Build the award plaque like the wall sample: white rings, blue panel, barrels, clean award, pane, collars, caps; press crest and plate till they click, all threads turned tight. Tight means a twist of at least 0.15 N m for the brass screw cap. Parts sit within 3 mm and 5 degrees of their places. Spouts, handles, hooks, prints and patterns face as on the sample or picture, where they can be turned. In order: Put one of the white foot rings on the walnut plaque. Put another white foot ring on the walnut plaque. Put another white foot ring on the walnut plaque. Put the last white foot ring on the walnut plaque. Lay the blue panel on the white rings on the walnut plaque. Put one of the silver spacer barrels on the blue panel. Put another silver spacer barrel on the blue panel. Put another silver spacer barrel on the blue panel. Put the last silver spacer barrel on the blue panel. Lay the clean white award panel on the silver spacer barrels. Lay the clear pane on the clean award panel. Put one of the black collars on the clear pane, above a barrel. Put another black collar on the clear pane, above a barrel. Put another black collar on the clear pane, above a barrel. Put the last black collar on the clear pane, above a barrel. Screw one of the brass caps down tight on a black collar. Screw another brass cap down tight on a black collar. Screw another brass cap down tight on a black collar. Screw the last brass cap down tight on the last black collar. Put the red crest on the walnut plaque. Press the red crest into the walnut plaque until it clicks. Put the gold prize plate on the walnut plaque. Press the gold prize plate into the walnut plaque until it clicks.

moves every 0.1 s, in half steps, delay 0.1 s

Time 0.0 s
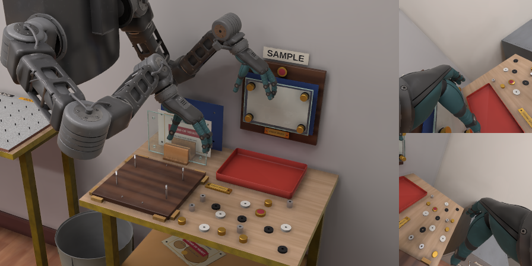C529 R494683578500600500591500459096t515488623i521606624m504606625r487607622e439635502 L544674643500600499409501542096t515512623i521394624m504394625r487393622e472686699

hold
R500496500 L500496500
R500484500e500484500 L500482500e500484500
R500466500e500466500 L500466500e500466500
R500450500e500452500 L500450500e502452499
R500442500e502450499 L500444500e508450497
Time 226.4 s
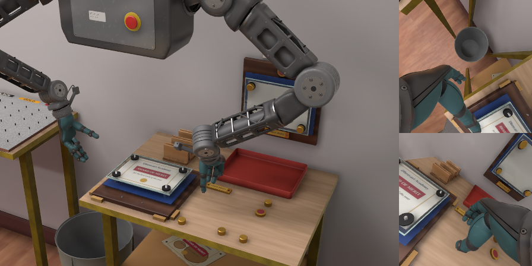C529 R510733597494600495536507593045t515516625i523577626m506575626r490541565e573630556 L410730650579549463545413479096t515512623i524394624m506394625r490459566e332621621

R559506402503492498500t500503500i500495500
R558512405503494498500t500504500
R558522405505494496500t500503499i500496499m500497499
R555532407505494496500t500500499i500499500m500499500
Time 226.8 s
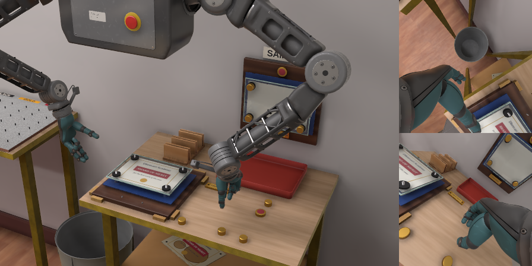C529 R522734578496600497532504595034t515522625i523571626m506571626r490541565e577620551 L410730650579549463544413479096t515512623i524394624m506394625r490459566e332621621

R556540412502494496500t500501500
R551540418502494496500
R540532437
R524522456502496499500e494512502
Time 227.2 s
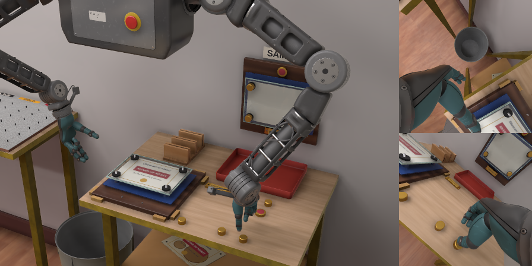C529 R533742561499600500528501596032t515523624i523570626m506570626r490541565e576619548 L410730650579549463545413479096t515512623i524394624m506394625r490459566e332621621

R513512480
hold
hold
hold
hold
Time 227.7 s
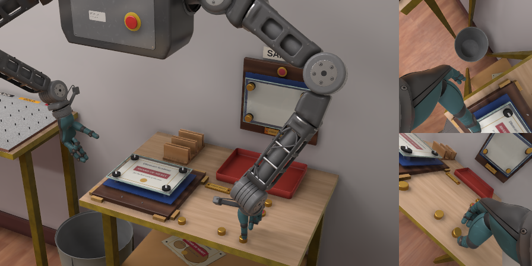C529 R535744557499600500527500596031t515524624i523570626m506570626r490541565e576620548 L410730650579549463545413479096t515512623i524394624m506394625r490459566e332621621

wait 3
R496510501
R492520503
R491528504
R494528502499500498500t500505500i500494500m500494500
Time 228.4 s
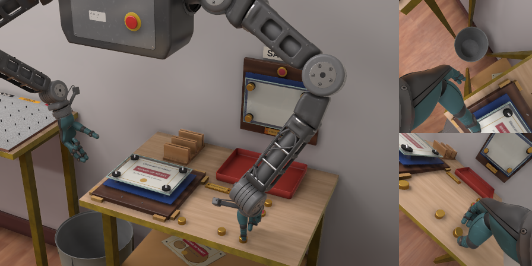C529 R534746557499600500527500596031t515524624i523570626m506570626r490541565e575622548 L410730650579549463545413479096t515512623i524394624m506394625r490459566e332621621

R498524501
R498518501t500505500i500494500m500494500
Rt500505500i500494500m500494500
R500504500i500494500m500494500
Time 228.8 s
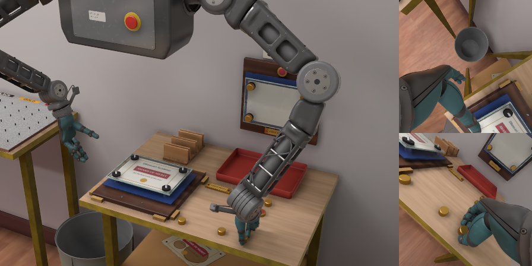C529 R533750558500600500527500596021t515528625i523564626m506564626r490541565e572626549 L410730650579549463545413479096t515512623i524394624m506394625r490459566e332621621

Rt500500499i500498500m500497500
Rt500506498i500497498m500498498
Rt501511497i500495498m500497498r500500498
Rt501514497i499494498m500496498r500500497
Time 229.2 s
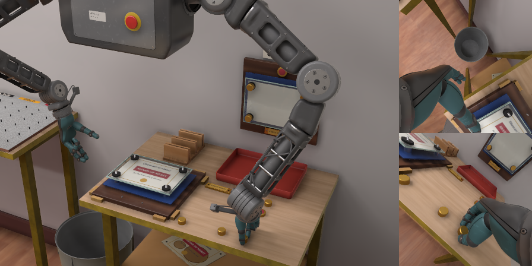C529 R534750558500600500527500596019t515528624i524562626m506561626r490541565e572626549 L410730650579549463545413479096t515512623i524394624m506394625r490459566e332621621

Rm500495498
Ri499493498r500500497
R498500501t501511497r500500497
R498492501
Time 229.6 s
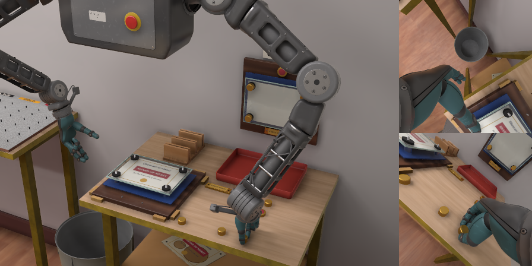C529 R534750558500600500527500596016t515530624i524562625m506561625r490541562e572626549 L410730650579549463545413479096t515512623i524394624m506394625r490459566e332621621

R487480513500496500500r500501497
R472466529500486500500
R456458551500476500500
R443448567500468500500r500501498
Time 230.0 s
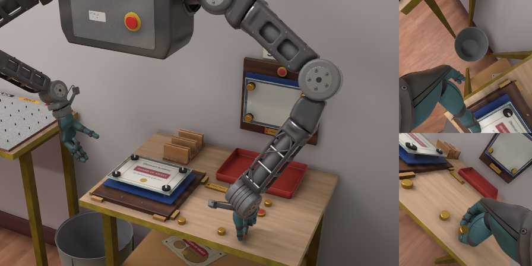C529 R531747560500600499523501597016t515530624i524562625m506561625r490542558e574624549 L410730650579549463545413479096t515512623i524394624m506394625r490459566e332621621

R431444575500466500500
R428440577501464502500
R428444577501464502500
R428450580501462502500
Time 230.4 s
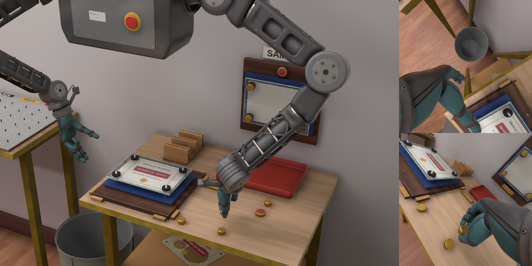C529 R518736574500600499500501600016t515530624i524562625m506561625r490543556e578619550 L410730650579549463545413479096t515512623i524394624m506394625r490459566e332621621

R426462584500462500500e505514524
R421474588500462500500e499532531
R420486589500464500500e491546537
R418494588501464502500
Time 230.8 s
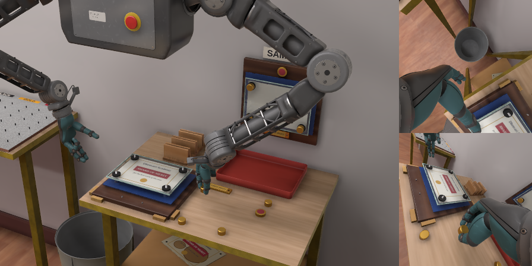C529 R503728590500600499475501597016t515530624i524562625m506561625r490543556e579621555 L410730650579549463545413479096t515512623i524394624m506394625r490459566e332621621

R420500589501464502500
R420500589500462500500
R420500589500462500500e478564583
R420500589500464500500e477560598
